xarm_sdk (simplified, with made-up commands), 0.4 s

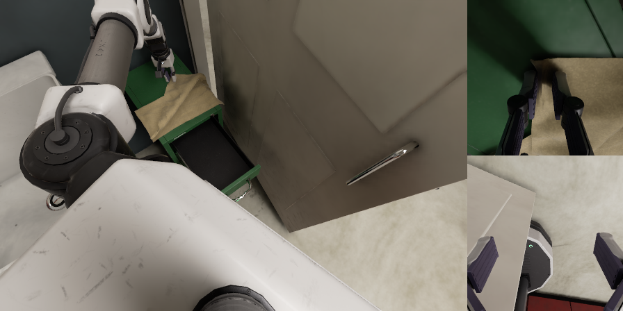R 563 -247 763, 0 0 -100, 0 -100 0, 96. L 489 660 636, 0 -2 -100, 56 -83 2, 16. Camera 102 36 1421, 30 23 -93, 60 -80 0
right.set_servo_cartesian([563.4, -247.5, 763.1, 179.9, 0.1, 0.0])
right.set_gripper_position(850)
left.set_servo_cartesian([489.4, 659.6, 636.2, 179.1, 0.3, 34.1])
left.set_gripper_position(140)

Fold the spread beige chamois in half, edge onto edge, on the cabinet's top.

right.set_servo_cartesian([563.3, -247.5, 763.2, 179.9, 0.1, 0.0])
left.set_servo_cartesian([494.1, 652.8, 634.5, 182.4, 0.0, 34.0])
left.set_gripper_position(58)
